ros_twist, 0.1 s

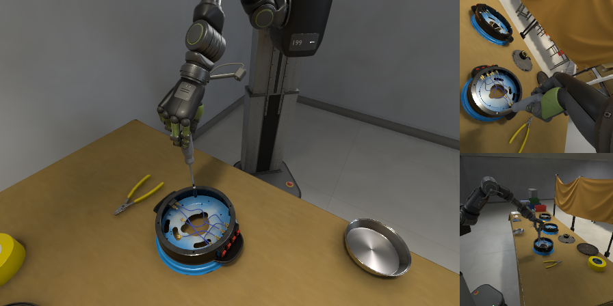R 487 -449 261, -4 -13 -99, 85 -52 3, 18, tips 19 32 113, 25 65 113, 9 66 114, -12 41 61, -26 46 51. Camera 909 -435 579, -73 16 -66, 20 98 2

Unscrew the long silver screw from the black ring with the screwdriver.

twist: {linear: {x: -0.008, y: -0.007, z: 0.002}, angular: {x: -0.02, y: -0.01, z: -1.78}}
gripper: {position: 0.003}
thumb: {thumb_x: 0.000, thumb_y: 0.000, thumb_z: 0.000}
index: {index_x: 0.000, index_y: 0.000, index_z: 0.000}
middle: {middle_x: 0.000, middle_y: 0.000, middle_z: 0.000}
ring: {ring_x: 0.000, ring_y: 0.000, ring_z: 0.000}
little: {little_x: 0.000, little_y: 0.000, little_z: 0.000}
